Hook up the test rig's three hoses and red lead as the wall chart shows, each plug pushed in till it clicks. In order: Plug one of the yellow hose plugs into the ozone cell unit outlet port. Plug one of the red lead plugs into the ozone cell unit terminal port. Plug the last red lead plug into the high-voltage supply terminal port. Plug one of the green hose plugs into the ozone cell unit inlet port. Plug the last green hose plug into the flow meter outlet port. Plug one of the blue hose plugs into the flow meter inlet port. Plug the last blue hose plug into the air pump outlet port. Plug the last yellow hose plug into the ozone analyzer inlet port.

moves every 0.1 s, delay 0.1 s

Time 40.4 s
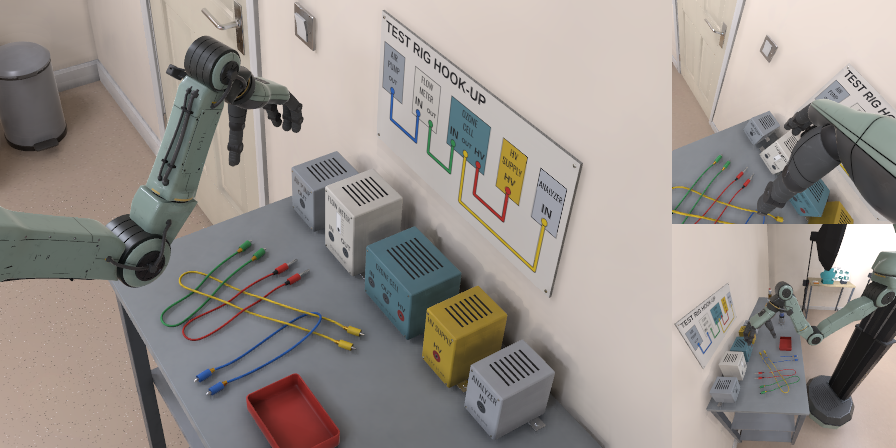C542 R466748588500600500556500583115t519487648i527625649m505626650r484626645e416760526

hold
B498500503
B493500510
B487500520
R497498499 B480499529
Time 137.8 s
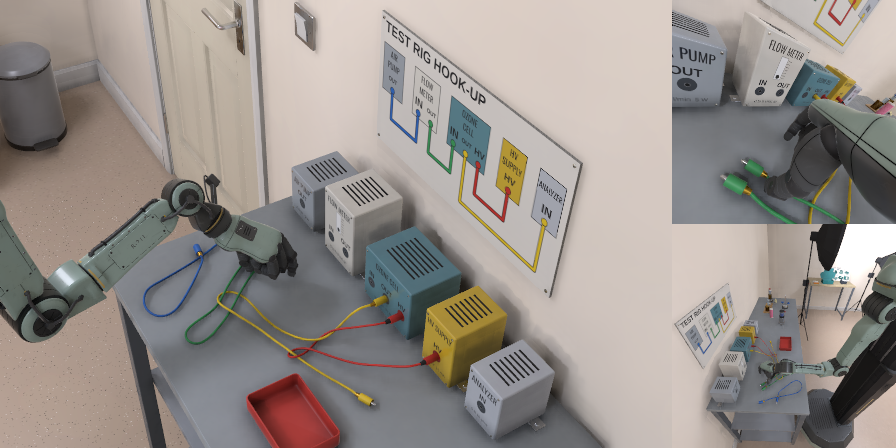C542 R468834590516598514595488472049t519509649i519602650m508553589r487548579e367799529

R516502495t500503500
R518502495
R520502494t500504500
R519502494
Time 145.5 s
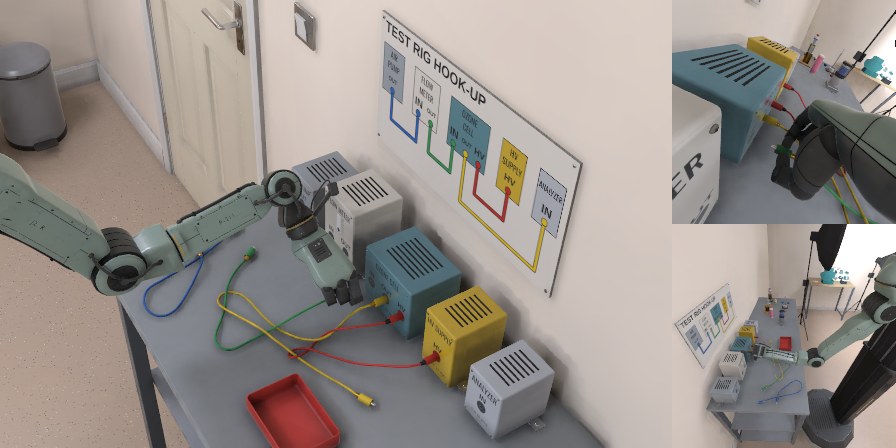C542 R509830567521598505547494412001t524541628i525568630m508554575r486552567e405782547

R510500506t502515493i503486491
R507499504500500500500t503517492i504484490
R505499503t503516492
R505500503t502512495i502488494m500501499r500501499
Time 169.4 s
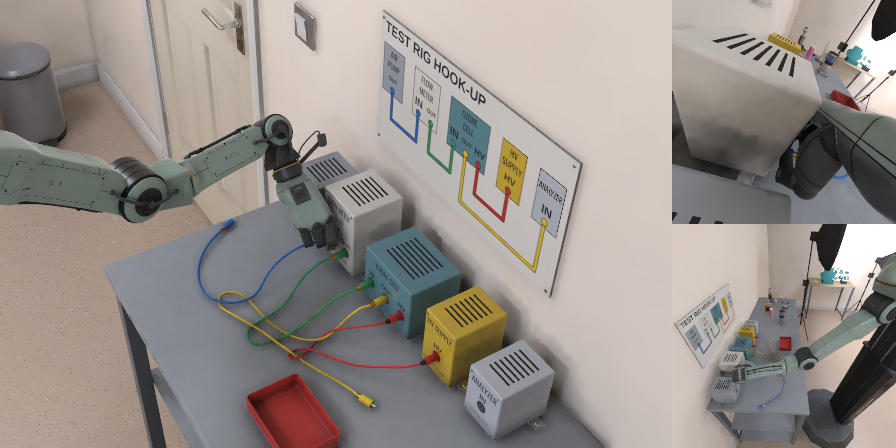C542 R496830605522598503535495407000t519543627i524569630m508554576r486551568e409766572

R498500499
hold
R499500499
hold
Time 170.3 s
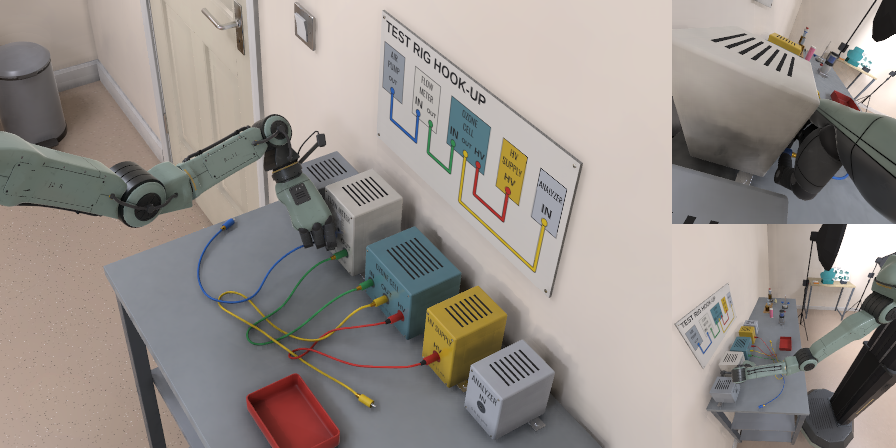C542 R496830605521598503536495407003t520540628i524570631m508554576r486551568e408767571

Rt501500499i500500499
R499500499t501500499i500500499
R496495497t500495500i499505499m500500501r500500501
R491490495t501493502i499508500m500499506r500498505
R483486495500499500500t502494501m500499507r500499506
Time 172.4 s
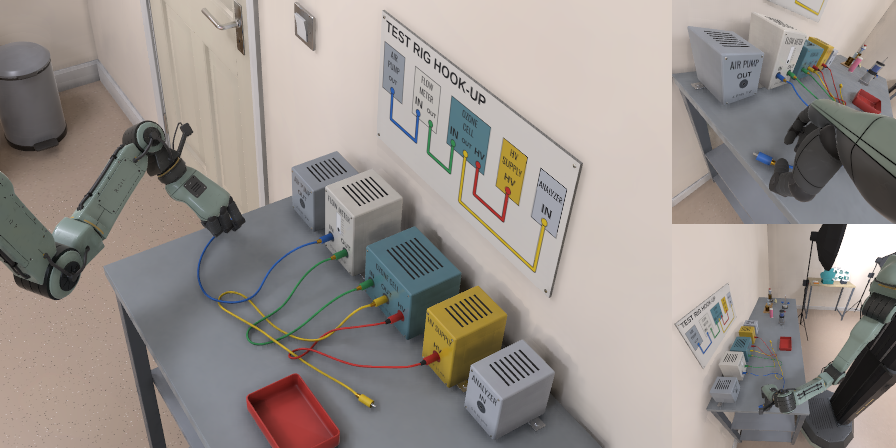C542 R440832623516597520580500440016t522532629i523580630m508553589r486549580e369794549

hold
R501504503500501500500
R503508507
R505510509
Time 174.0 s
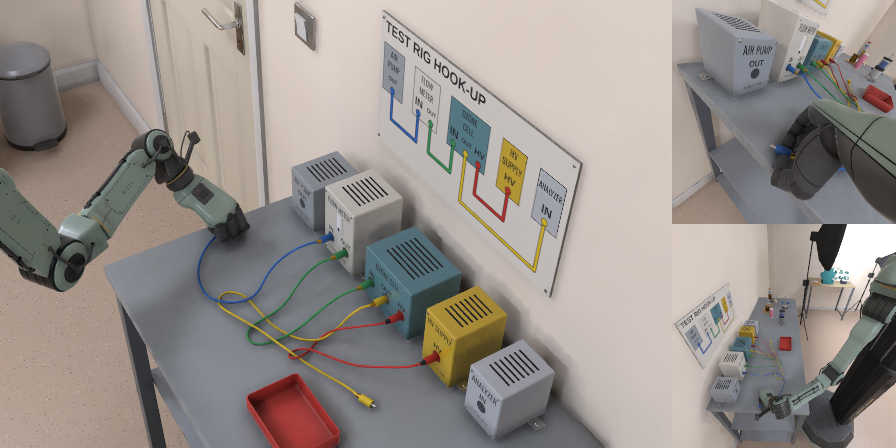C542 R442840628516597520579500439005t522538628i524572631m508552590r486548580e371792553

Rt500498500i500498500
Rt500506497i501492496m500500498r500500498
R501496500t502515492i503485490m500499496r500500496
R502489500t502522489i504481487
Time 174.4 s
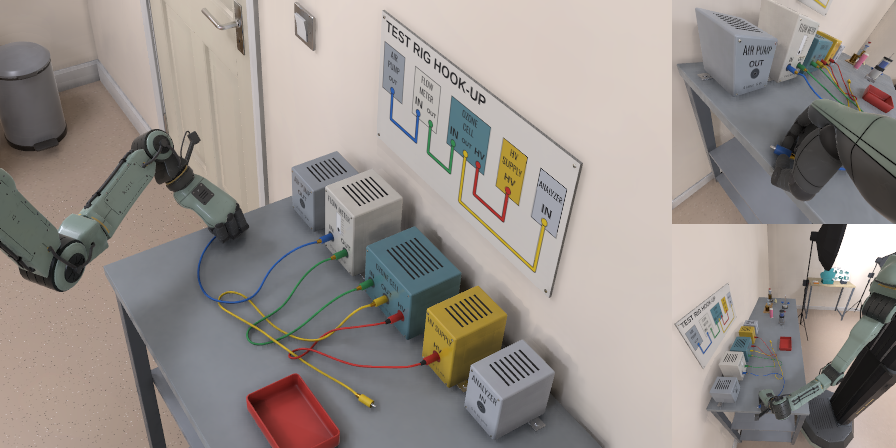C542 R443840628516597520579500439001t522540628i525567630m508552588r486549578e371792553

R504481500t503519491i504484490m500500496r500500496
R507476499501502501500t503516493i503486493m500500496r500500497
R517477497502508502500t503511496i502490496m500500496r500500497
R529483495502514503500t502509497i502492497m500500496r500501497
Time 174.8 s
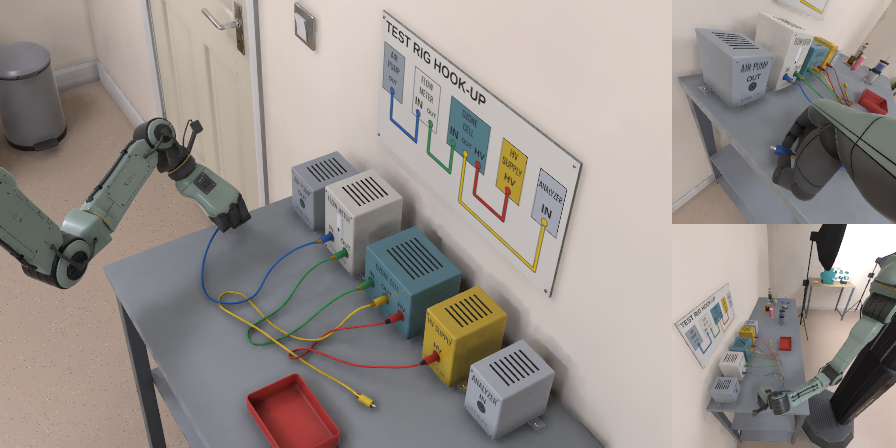C542 R445832627516596521577501437000t522541628i525567630m508552583r486549574e372792555

R535491495502518503500t502509496i502491496m500500496r500501497
R534497495503519503500t502511495i502490495m500500496r500501497
R528500495503516503500t502513494i501488493m500500496r500501497
R522500495502512502500t503515492i502486491m500501497r500501497
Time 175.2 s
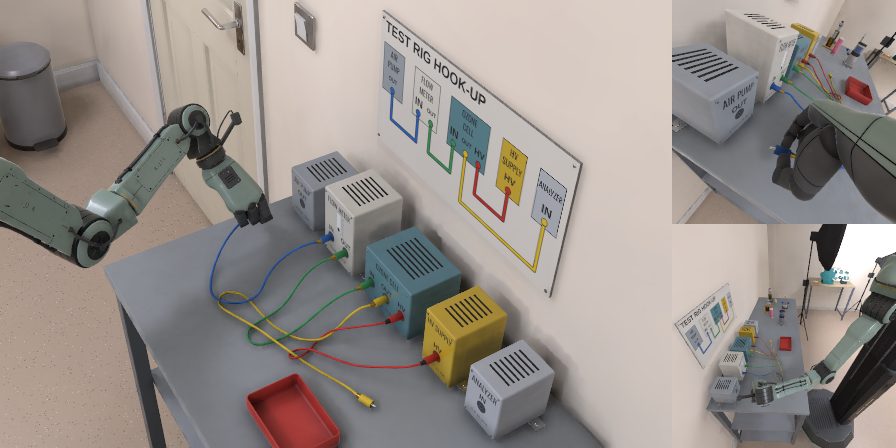C542 R461829625516596521556508418000t522540628i525568630m508552578r486550570e384784564

R514499497502508501500t503517491i503484490
R508499499501504500500i503485491m500502499r500501498
R503500499500502500500t503514493i503487493m500501499r500501499
R501500500t502510496i502491496m500501498r500501499
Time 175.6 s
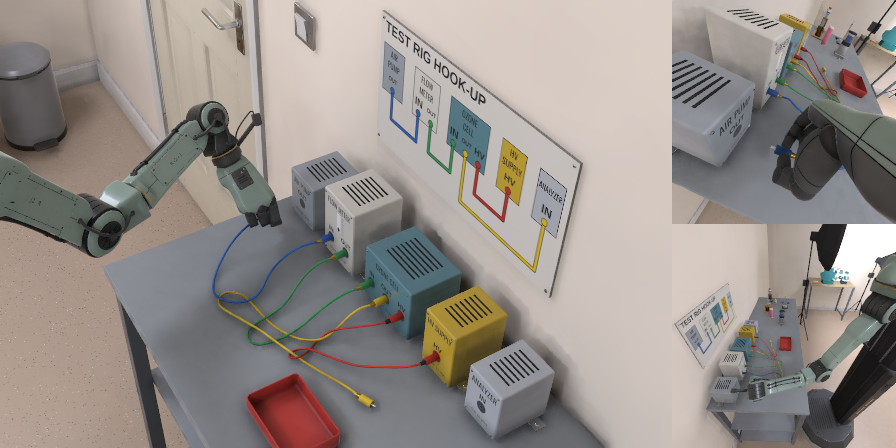C542 R465829624517596521549510413001t522541628i527567630m508554576r486551567e388782566

Rt502509496m500500499
hold
Rm500500501
hold
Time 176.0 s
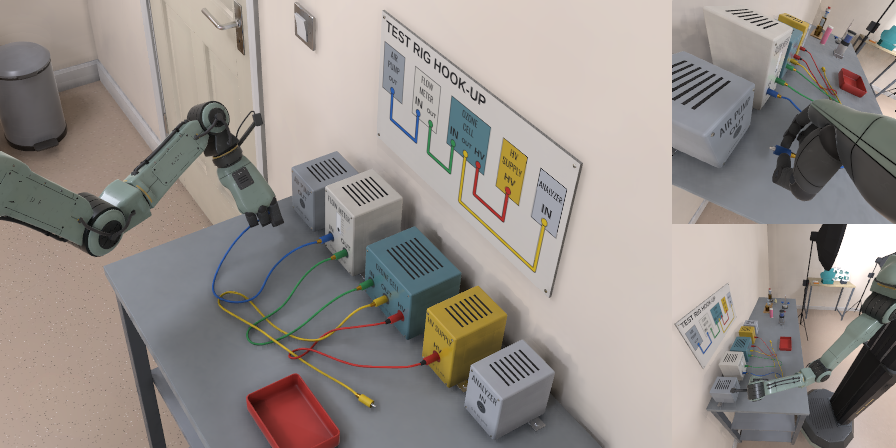C542 R465828624517596521549510413001t522541628i526568631m508554575r486552567e388782566

hold
R500501500497500501500
R500503500494499501500
R500511501491499502500
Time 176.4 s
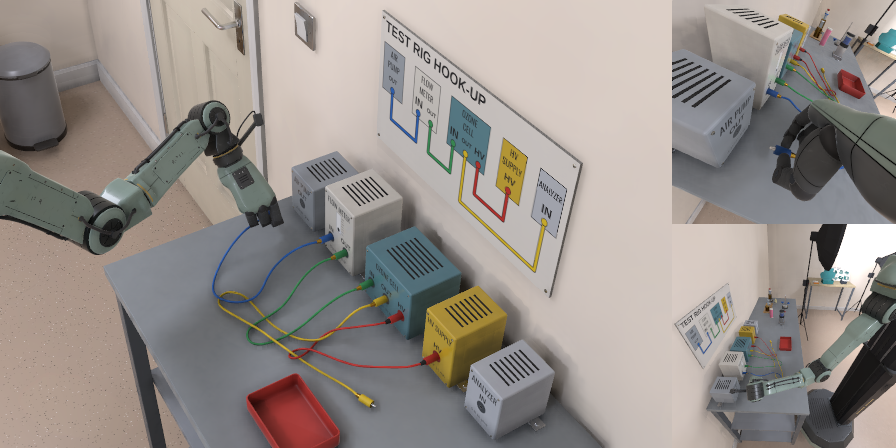C542 R465829624516597517549507413001t522541628i526568631m508554576r486552567e388780568

R499520500490500503500
R499522500494500502500t503511495i500490494
R499520500t503513494i501488493
R500513500t503515493i502486492
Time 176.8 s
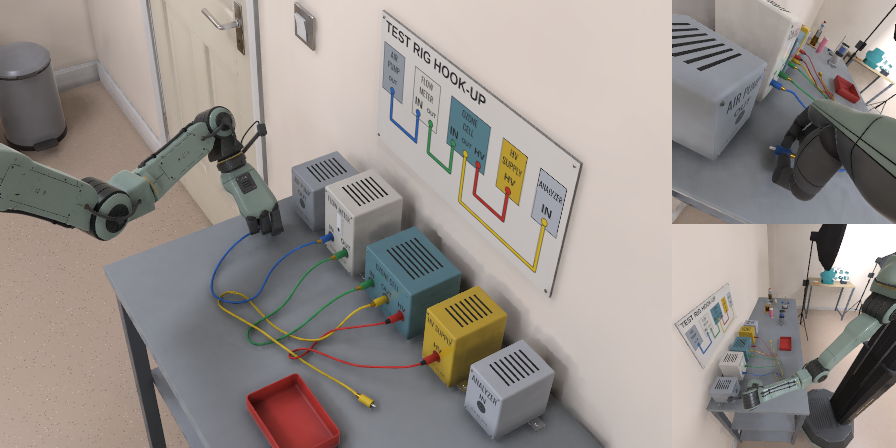C542 R465837623513599508549500413001t522540628i524568631m508554576r486552567e390777572

R500506499500500500500t503517491i503484490
R500502500t503517492i503485491
Rt503512494i502488493m500500499
Rt503509496i500491495
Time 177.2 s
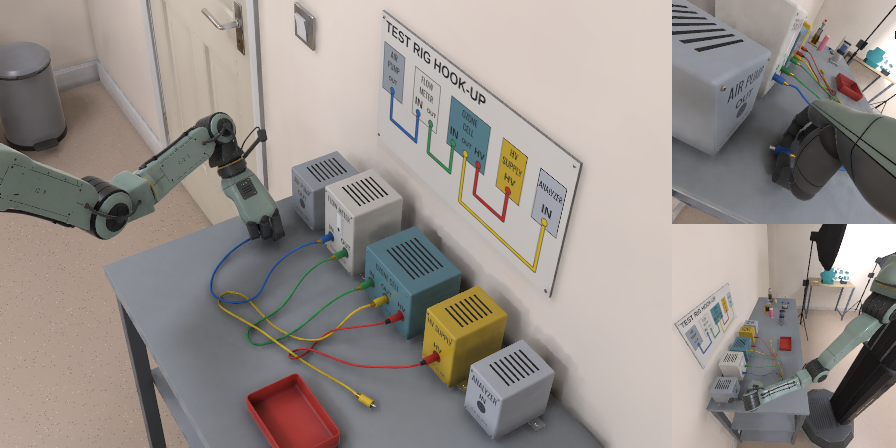C542 R465840623513599508549500413001t522541628i526567630m508554575r486552567e391776572

hold
hold
hold
R500495500
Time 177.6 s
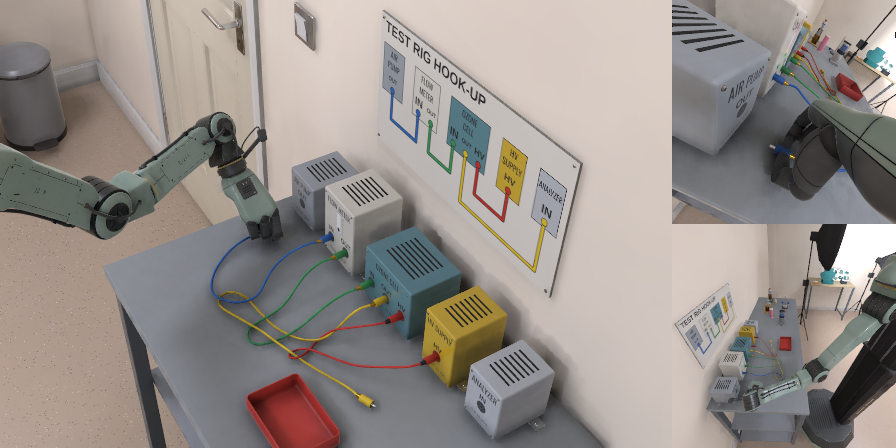C542 R465840623513599508549500413002t524540628i525567630m508554575r486552567e390776572

R500487500
R500479500501500500500
R500475499503500499500
R500480499507500498500t501511495i502490495m500500501
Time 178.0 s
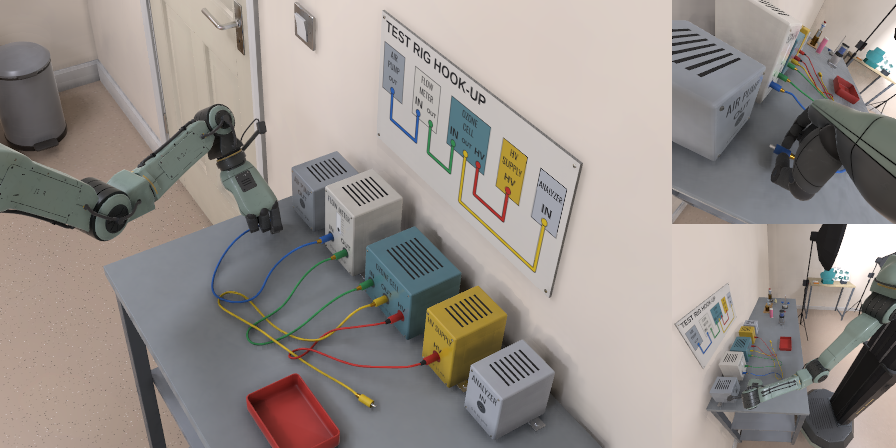C542 R465832623514599510549502413002t524540628i525567630m508554575r486552567e390778571

R500488499510501497500t501513494i502488493
R501495500508501498500t502515493i503486492
R501499500505500499500t502511495i502490494
R500500500502500499500t502509496i502491495
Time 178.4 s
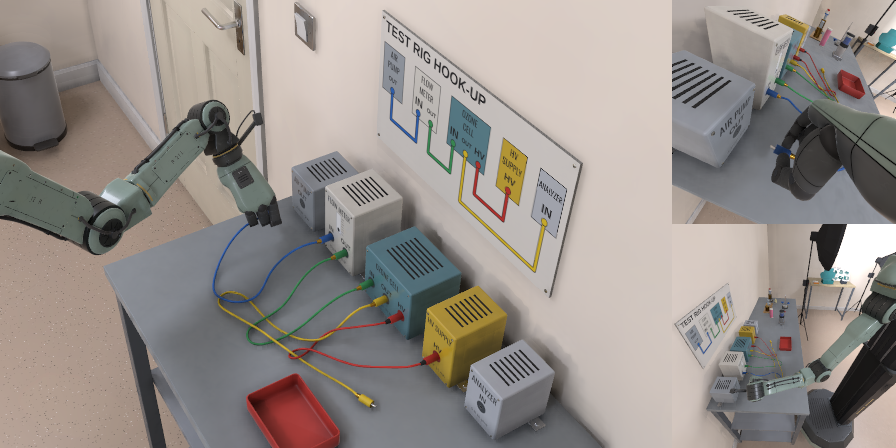C542 R465828624517596521549510414001t523541628i525567630m508554576r486552567e388782566

R500500500
hold
hold
R506501503
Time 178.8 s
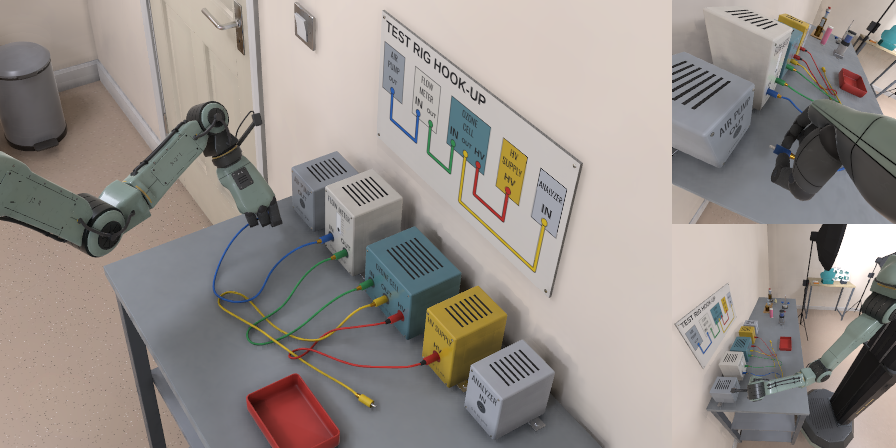C542 R465828624518596522549510413001t523540628i525568631m508554576r486552567e387782566

R512502506499500501500
R517502509499500502500
R519502511499500502500t501511495
R518501511
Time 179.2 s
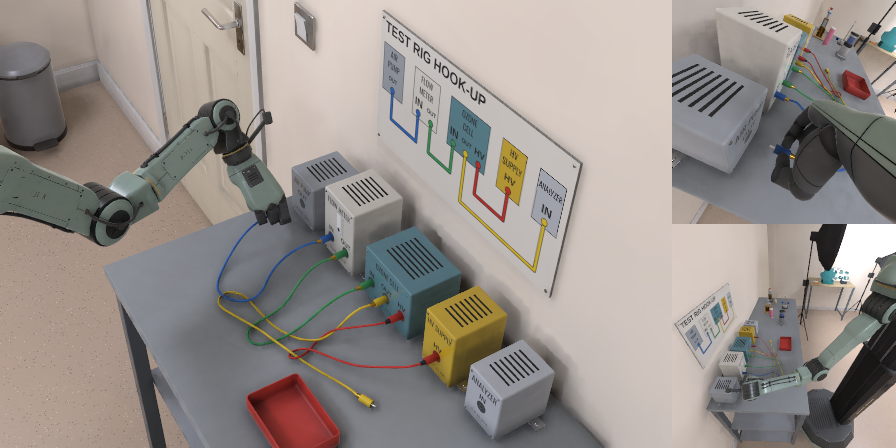C542 R472829627516597520549510413001t523540628i525568631m508554576r486552567e393776571

R514500509t501513494i502488493
R510500506t502515493i502486492
R507499504t502517491i503484490
R505499503t503517492
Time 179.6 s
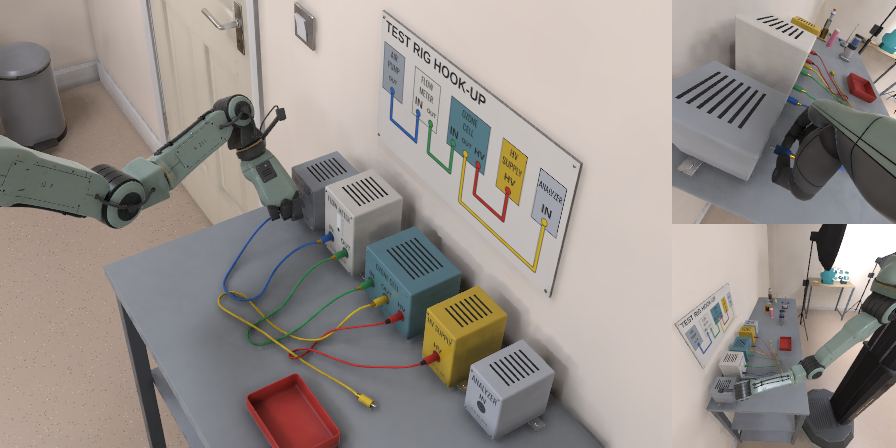C542 R476830630515597520549510413001t523541628i525567631m508554576r486552567e397771575

R505499503t502512494i502488493m500500499
R505500503t502509496i501491495
R504500503
R505499504t502511495i502489494
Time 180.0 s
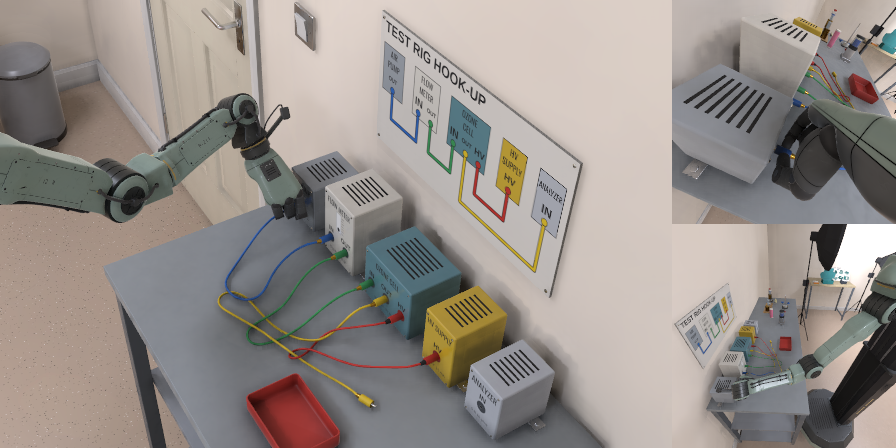C542 R478830631515597520549510413001t522541628i524568631m508554575r486552567e399769576

R506500505t503514494i503487492m500500501
R507500506t503516493i503484491
R507499507t504518491i504482489
R507499508t505519490i502480487
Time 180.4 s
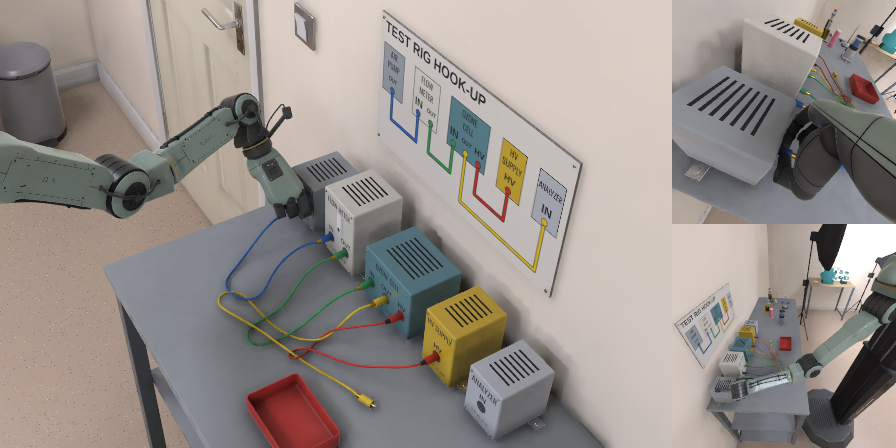C542 R480830632515597520548510413000t520542627i526568630m508554576r486552567e400767578

R508499508t506520489
R508499507t505520489
R507500506500500501500
hold
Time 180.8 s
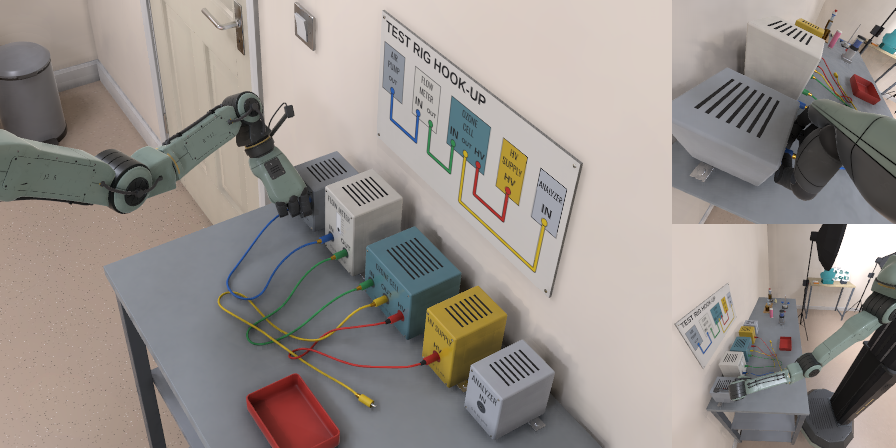C542 R481830633515597520548510413000t520542627i525568630m508554576r486552567e401765579

hold
R503500503
R500500500
R499500499
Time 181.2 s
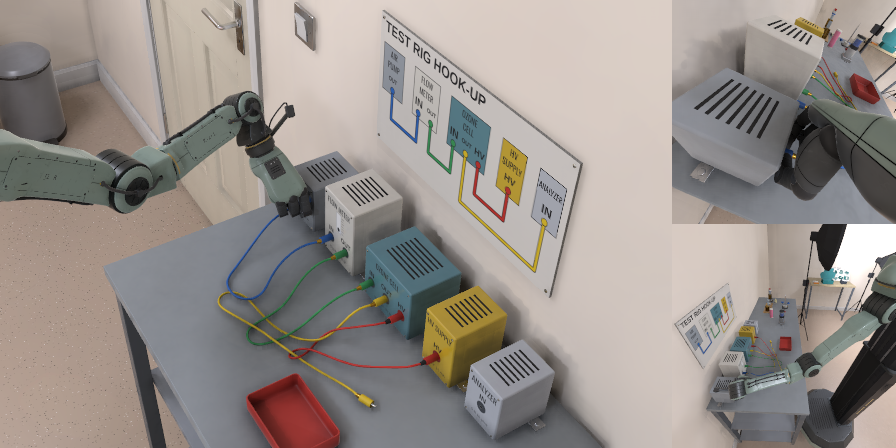C542 R480829633515597520548511413000t520542627i525568630m508554576r486552567e401766579

R498500499
hold
R499500499
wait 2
Rt502511495i502489494
R500500499t499500500i500499500
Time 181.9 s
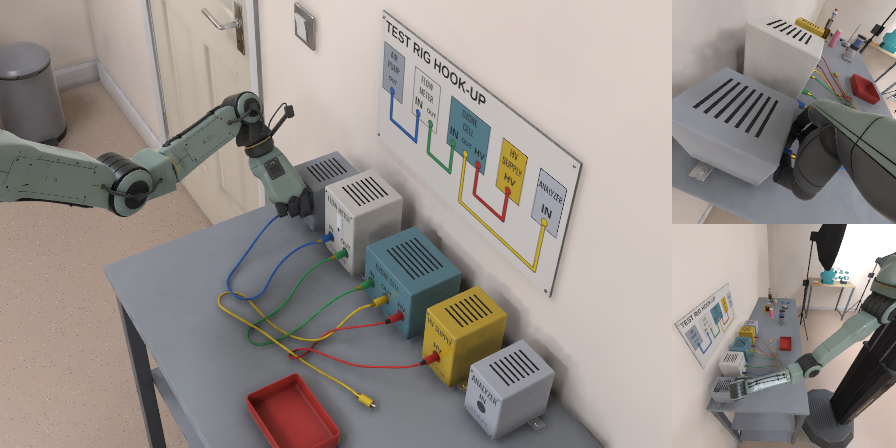C542 R480830632515597520548511413000t521542628i525568630m508554576r486552567e400767578

R500500500t500499500i499500500
Ri499501500
Rt500500499
R500499500t500499499i500501499
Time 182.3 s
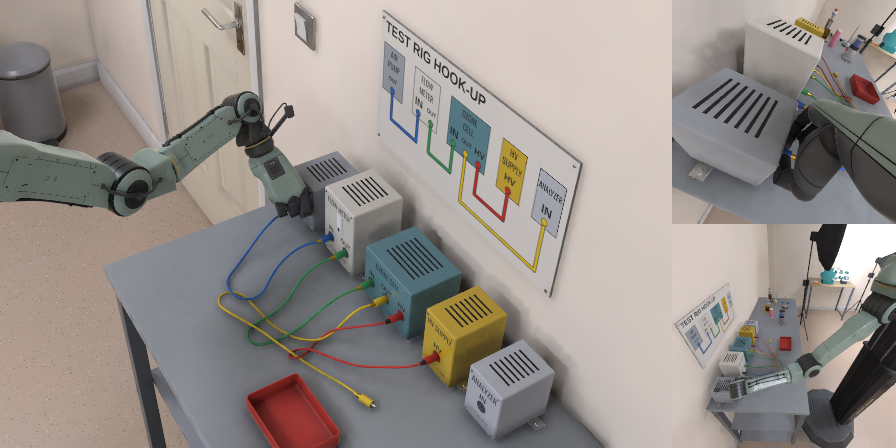C542 R480829632515597520548511413003t521540628i525569631m508554576r486552567e400767578

R496495497t500495500i499505499m500500501r500500501
R492490494t501493502i499509499m500499506r500498506
R490486487500501500500t501496501i498507500m500499507
R492484478500504499500m500500507r500499506
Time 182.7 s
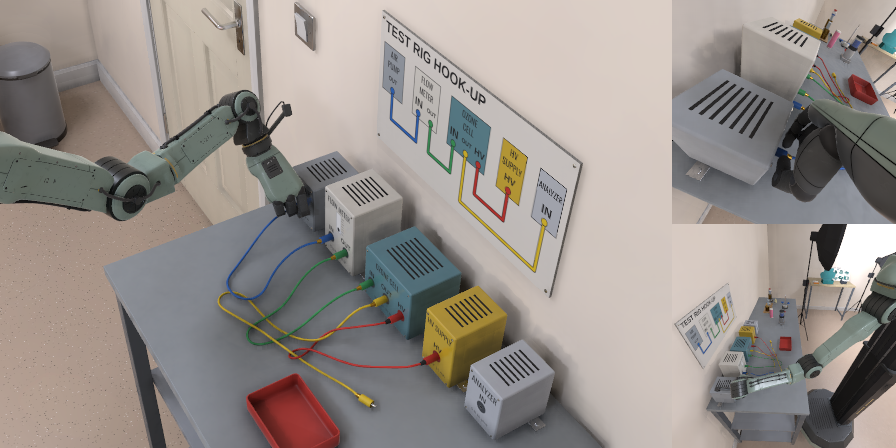C542 R478826630515597520548511413011t521534629i524576630m508553579r486551570e398771575

R500489465499507499500t501498500i499503501m500500507r500499506
R510495453499510500500i500503500m500500506r500499506
R516499445499513500500m500499505r500499505
R518499442498514499500i500501500r500499503
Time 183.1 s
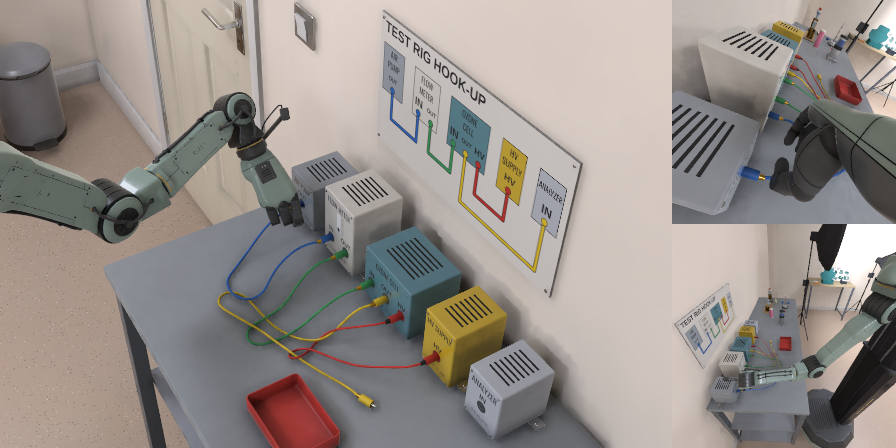C542 R478822617518597518540510409015t522533629i523579631m508553587r486549577e397776568

R518498441498514499500
R518498441498514499500
R518499441497514499500
R517499441497515500500
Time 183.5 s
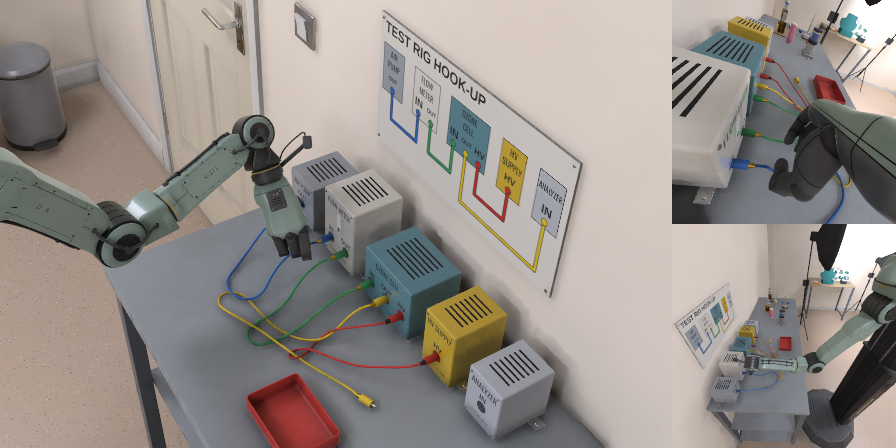C542 R487821587523597512518508402015t522532629i523580631m508552589r486548580e400781555

R518498441498515500500
R518498441498514499500
R518499442497514499500
R517498442497514500500
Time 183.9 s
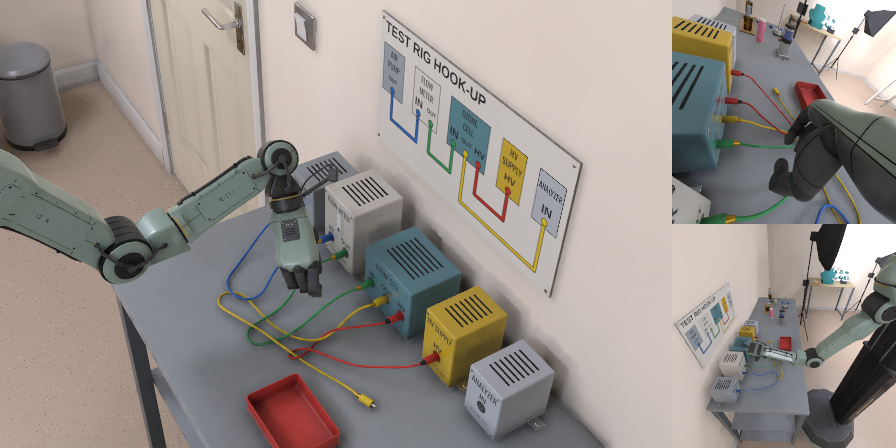C542 R494821564524597505498505400015t522532629i523580631m508552589r486548580e404782548

R518498441498514500500
R518498441498514499500
R517499442497514499500
R517502444498514500500
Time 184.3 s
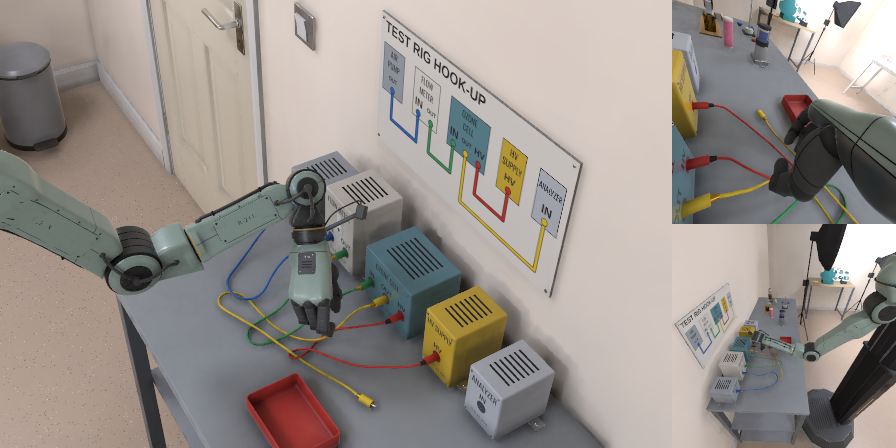C542 R502820534525597496475502403015t522532629i523580631m508552589r486548580e413779538

R515510452498513500500
R511518461498512500500
R507522473499510500500
R504520484500508499500
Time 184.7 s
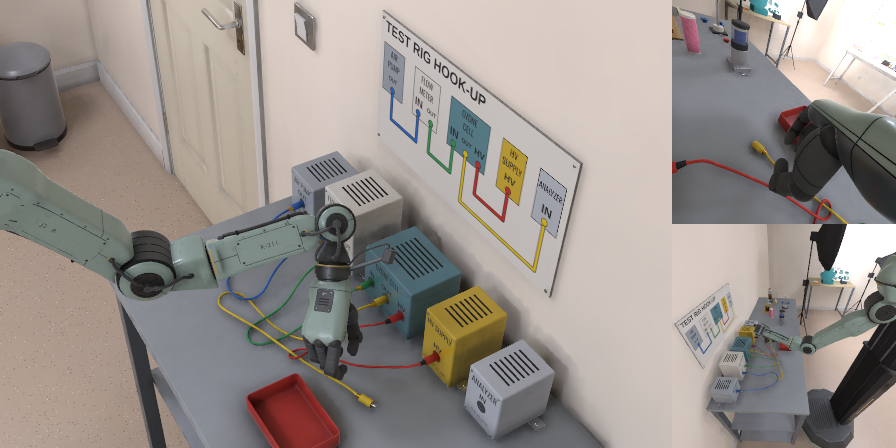C542 R508826514523597489456500410015t522532629i523580631m508552589r486548580e421774532

R502515491499505499500
R501508496499503500500
R501503499500501500500
R500501500
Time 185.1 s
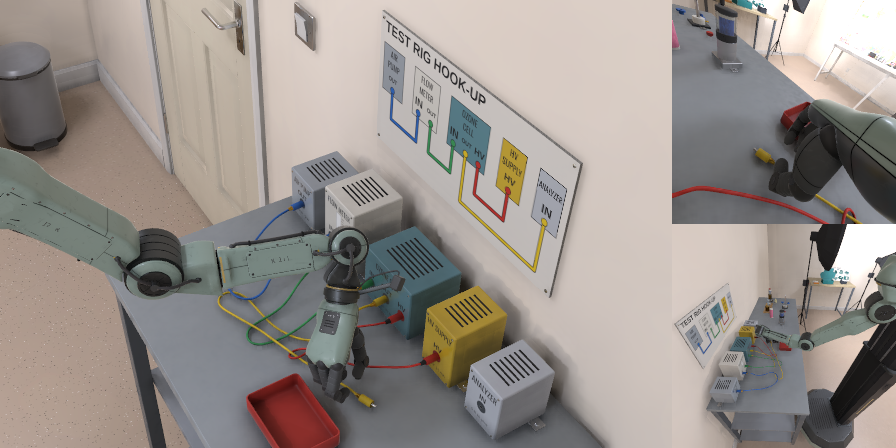C542 R509831510522597487450500413015t522532629i523580631m508552589r486548580e423772531

hold
hold
hold
R503504498
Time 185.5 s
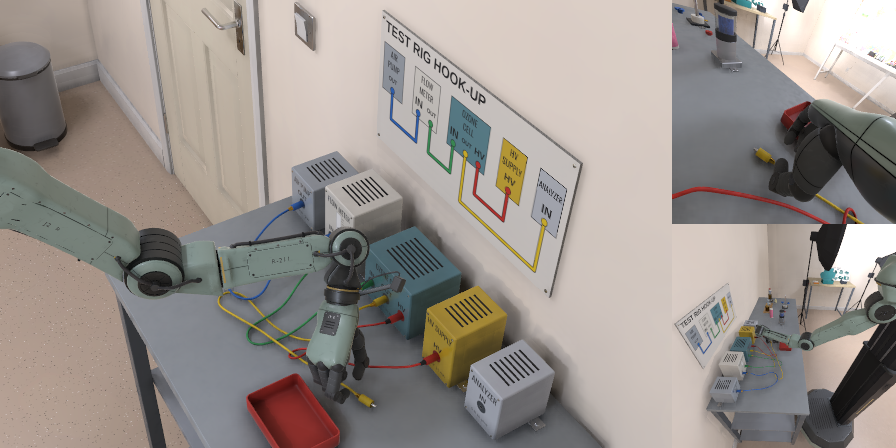C542 R508832510522597487450500413015t522532629i523580631m508552589r486548580e423773531

R507508495
R509510494
R510510495t500501500
R508510496
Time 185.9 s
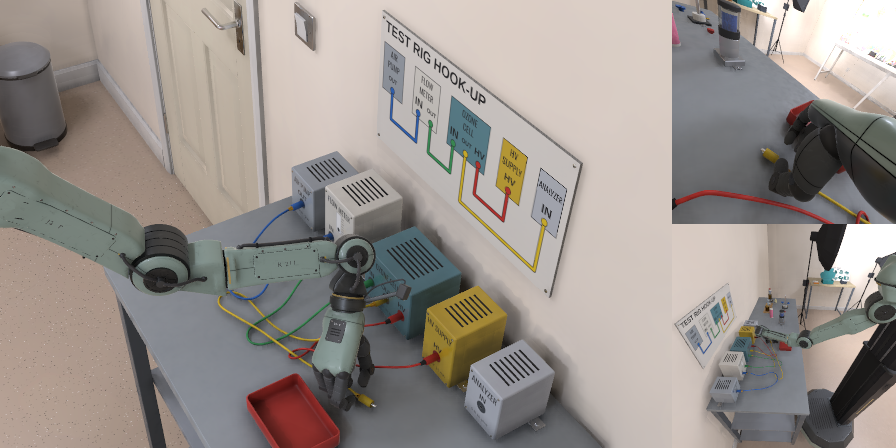C542 R512836508522597487450500413015t522532629i523580631m508552589r486548580e427768530

R506509498t500502500i500498500
R502508499i500499500
R501506500t500505498i501495498m500500499r500500498
R500505500t499500500i500499500m499500500r500501500
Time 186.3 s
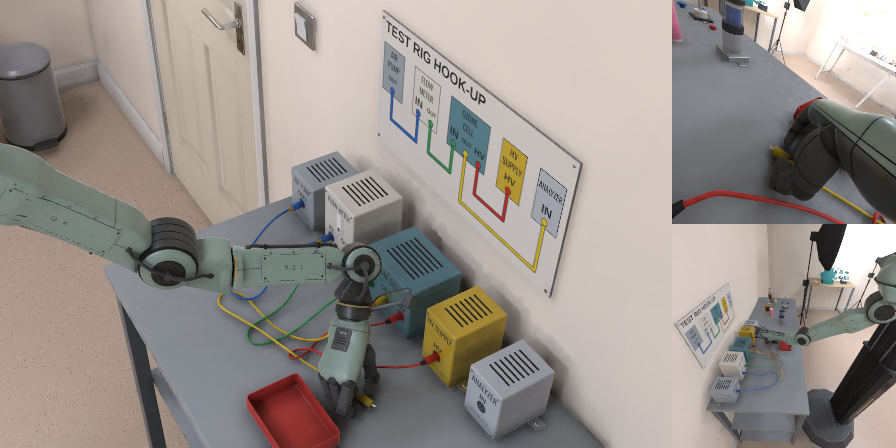C542 R514839507522597487450500413013t522534629i523579631m508552589r486548580e430766530

R500504500t500503500i501496500r500500501
Rt500502501i500496501m500500501r500500501
hold
Rt500503500i500495500
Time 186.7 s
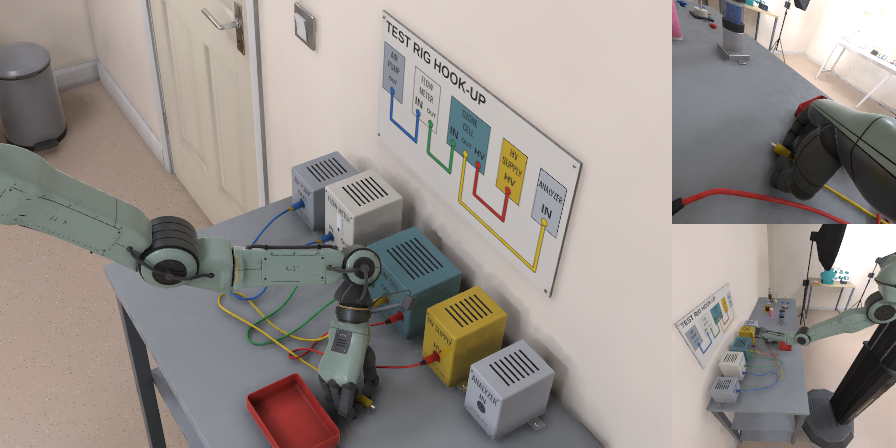C542 R514840507523597487450500413007t522537628i524575630m508552589r487548580e430765530

Rt500503500i501495500
Ri501495500
Rt500499500i500499499
Rt501508496i502492495m500500498r500500498
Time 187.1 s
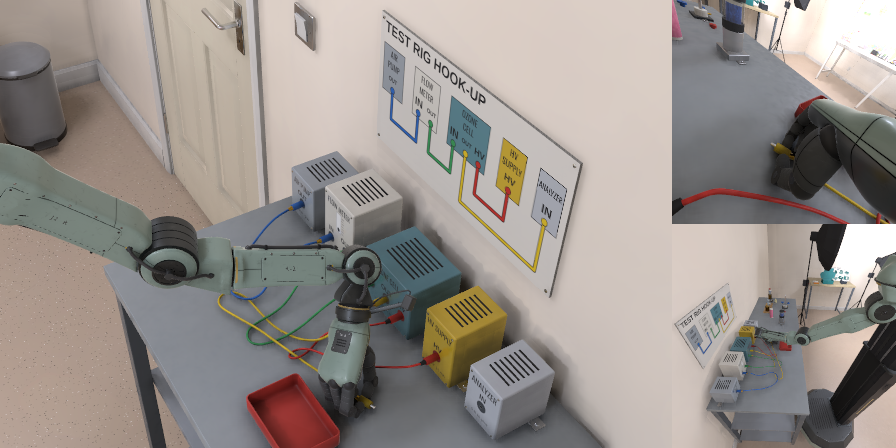C542 R514840507523597487450500413003t523539628i524570631m508552590r487548580e430765530

R500500500t502516492i503484490m500499496r500500496
R500494500t502521489i504481488
R500486500t502517491i502484490m500500496r500500496
R500478500500500499500t503515494i502486493m500500496r500500497
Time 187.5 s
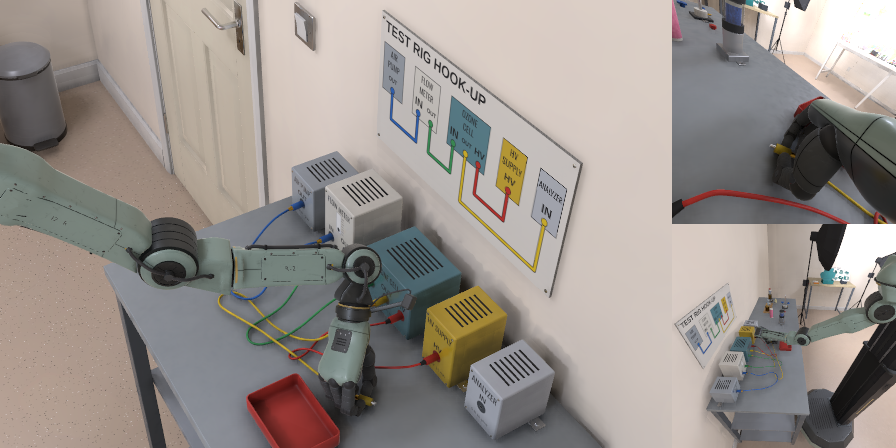C542 R514839507522597487450500413000t521541627i525568629m508551586r487548576e430766530

R502470499499500498500t503510497i501489496m500500496r500500497
R506462496496500494500t503509497i499490496m500500496r500501497
R511457493494500491500t503511495i499488493m500500496r500501497
R520456487492496491500t504514493i503486491m500500496r500501497
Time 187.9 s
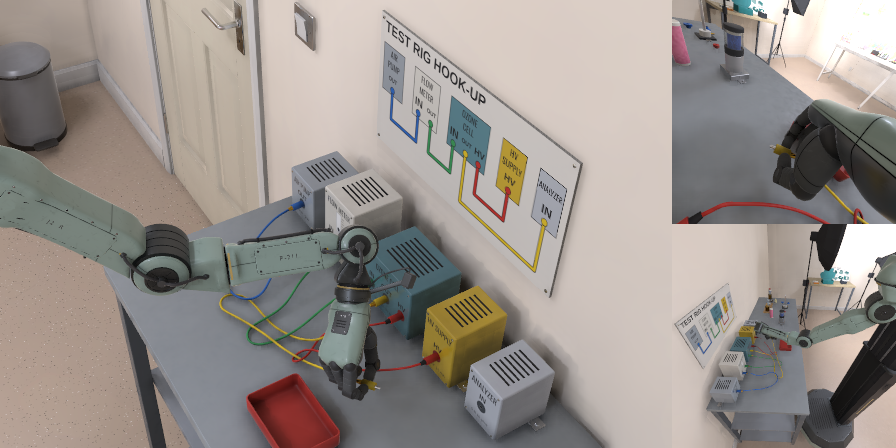C542 R516822505530594483450500413000t522541628i524568631m508552580r487549572e426770530

R530461480490490493500t504517492i504484490m500500497r500501497
R540477473489484497500t504519491i503482489m500501498r500501497
R545492469488478501500t504520489i501480487r500501498
R543505471489474503500i504481488m500502499r500502498
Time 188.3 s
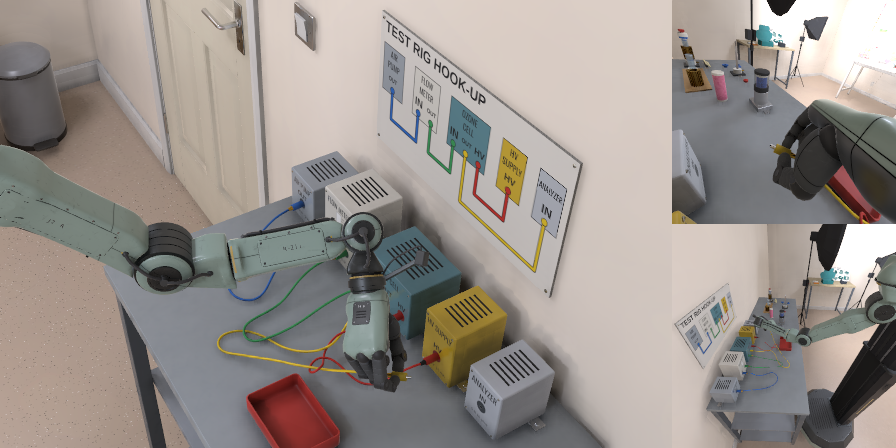C542 R533811494539589477472488405000t521542627i525568630m508552577r486550568e430766527

R536513476492471504500t505520489m500502499
R524520483495470506500
R514524488497470507500
R510524492498473506500
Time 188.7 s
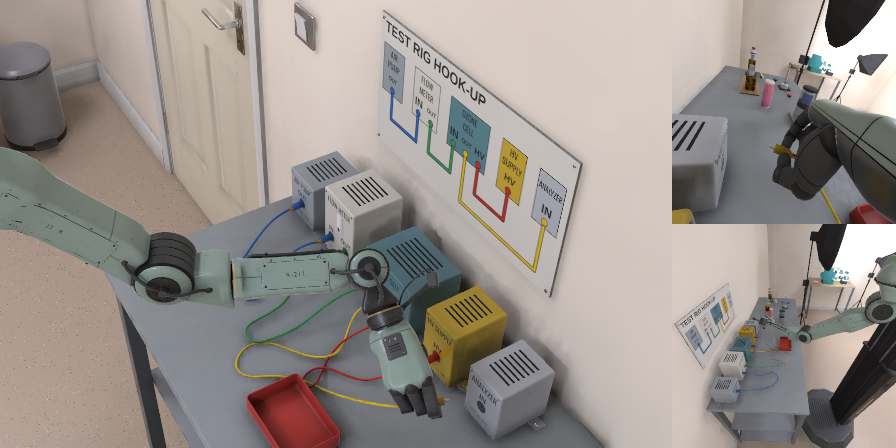C542 R544819486538592486516479403000t522542627i525568630m508554576r486552567e428768520

R508523494498477505500
R506518496499482504500
R504514497499486503500
R503509499499490502500
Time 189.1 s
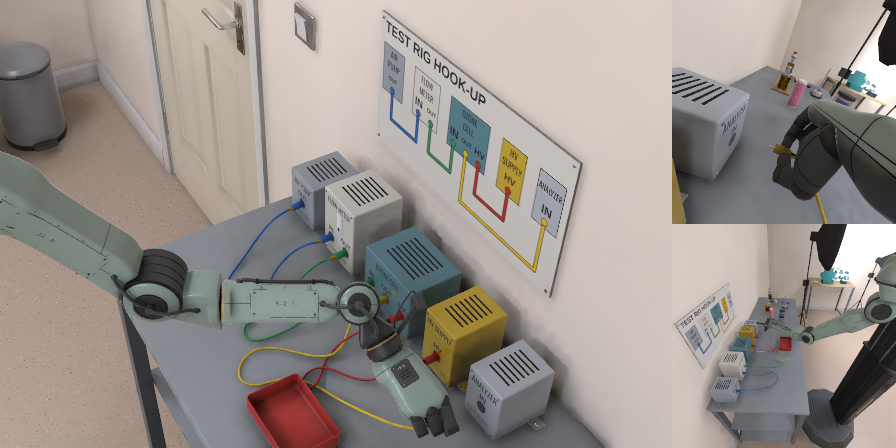C542 R547826485534594494541479411000t522542627i525568630m508554576r486552567e426771516

R501506499499495501500
R500502499500498500500t504518491i503482489
Rt504514493i502486491m500500498r500500499
Rt503510496i501490494r500501499
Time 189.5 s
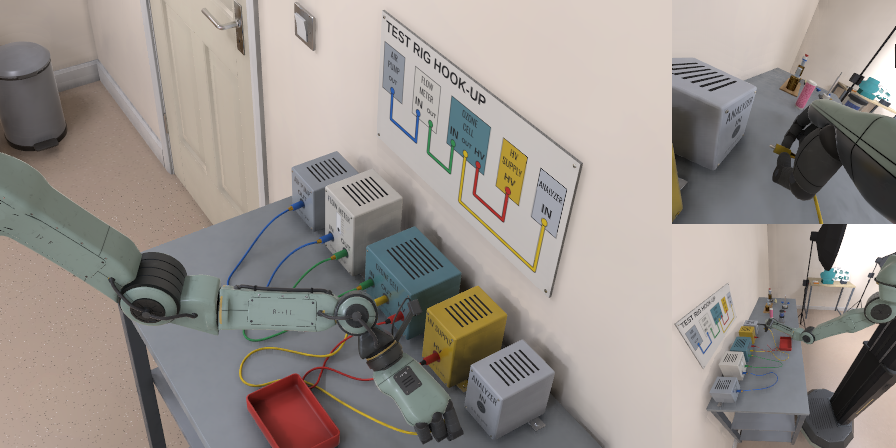C542 R547828484532594495548479415000t522542627i527568630m508554576r486552567e425771515

Rt503508497i499491495r500500499
Ri496491495
Ri500491495m500500501r500499501
hold
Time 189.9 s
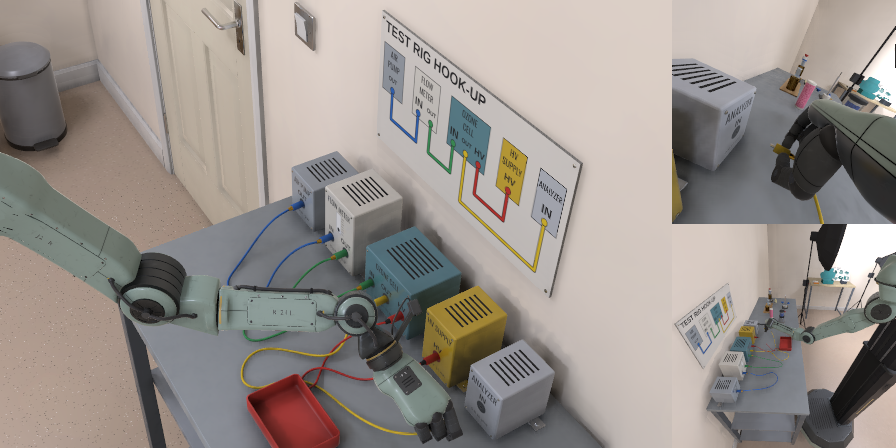C542 R547828484533594495548479415002t523540628i525568630m508554574r486552566e425772515

hold
hold
Re500503500
Re500507500
Re499510500
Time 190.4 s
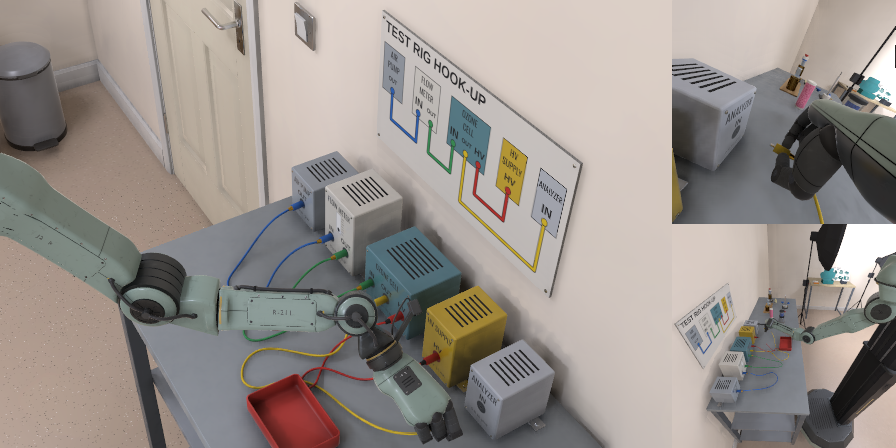C542 R547828484533594495548479415002t523540628i524568630m508554575r486552567e425772515

R500499500e499511500
Re500512500
Re500515500
Re500517500
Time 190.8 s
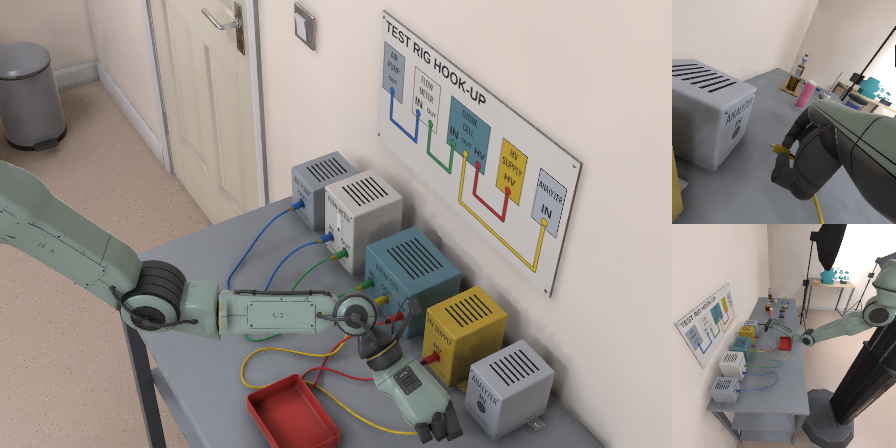C542 R547828484533594495548479415002t524540628i524568630m508554575r486552567e425778515

Re500518500
Re501518500
Re501518500
Re502518500
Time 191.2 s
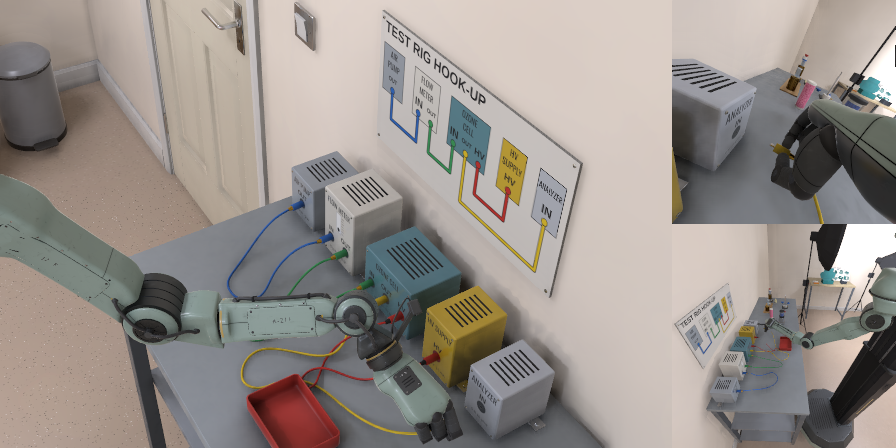C542 R547828484533594495548479415002t524540628i524568630m508554575r486552567e425787515

Re502518500
Re503517500
Re503517500
Re504517500
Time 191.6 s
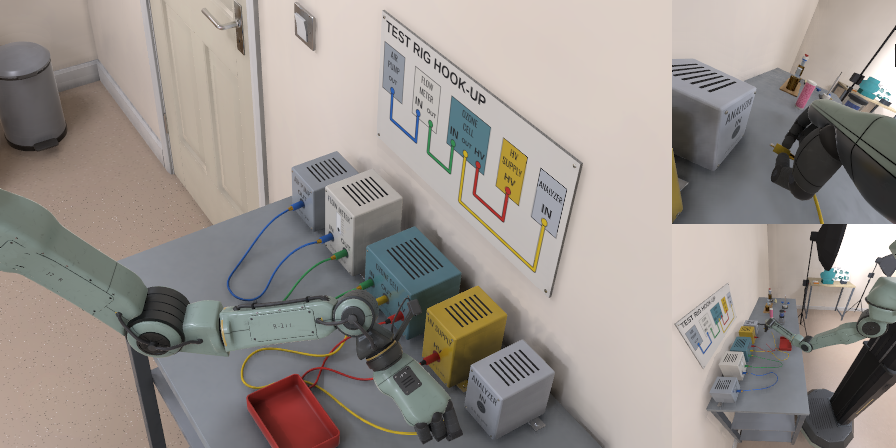C542 R547828484533594496548479415002t524540628i524568630m508554575r486552567e425793515

Ri502492496e504517500
Re504516500
Re504515500
Re504515500
